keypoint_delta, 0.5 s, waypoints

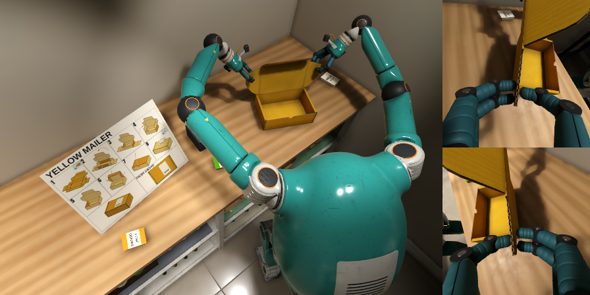R 405 813 916, -63 74 -23, -12 20 97, 6, tips 0 -14 130, 12 8 131, -12 8 131. L 127 810 860, 68 73 2, 24 -20 -95, 6, tips 0 14 130, 12 -8 131, -12 -10 130. Base. Camera 976, 0 85 53, 100 0 0

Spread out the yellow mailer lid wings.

R498495464493510553507507542t500511494i500491496m500490496 L516495467486510553477507537t500492495i500508496m500509496
